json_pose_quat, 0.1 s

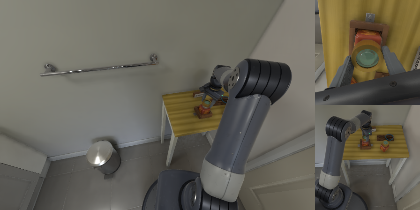R 574 -72 111, 0 0 -100, 71 70 0, 54. Base. Camera 18 165 675, 65 10 -75, 16 -99 0
{"arm": {"position": [0.574, -0.072, 0.111], "rotation": [0.000, -0.386, -0.922, 0.000], "gripper": 0.054}, "base": [0.000, 0.000, 0.000]}

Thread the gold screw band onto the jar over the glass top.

{"arm": {"position": [0.574, -0.072, 0.109], "gripper": 0.046}}
